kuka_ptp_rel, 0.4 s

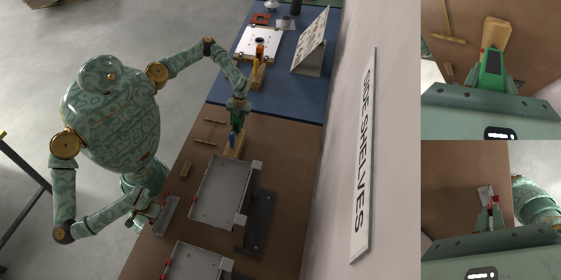R joints 54 44 -58 122 109 -129 2, 395 -193 113, 1 1 -100, -94 -35 -2, 9. L joints 65 87 -66 112 124 -84 -24, 402 399 171, 10 -29 -95, 94 34 -1, 42. Torso joints 321. Base. Camera 953 -346 1273, -43 43 -80, 77 63 -7

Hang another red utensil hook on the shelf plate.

R: PTP_REL {A1 17.04, A2 -8.23, A3 -7.38, A4 -3.61, A5 13.96, A6 -4.47, A7 12.52}
R: GRIP(0.2)
L: PTP_REL {A1 0.01, A2 -0.11, A3 0.01, A4 -0.08, A5 -0.02, A6 -0.04, A7 0.04}
L: GRIP(31.7)
